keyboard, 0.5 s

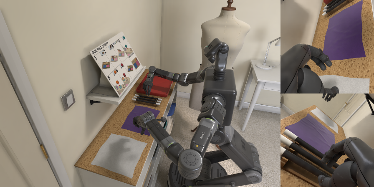R 47 902 1377, -13 92 -37, -30 -39 -87, 23, tips 15 28 124, 24 66 125, 6 66 125, -10 40 66, -22 39 60. L -18 826 852, -16 98 6, 18 9 -98, 44, tips 15 -17 124, 24 -76 126, 6 -76 125, -10 -40 67, -22 -39 59. Base. Camera 961, -2 55 84, 100 3 0

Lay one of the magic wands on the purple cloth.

R> a3 f23 s9
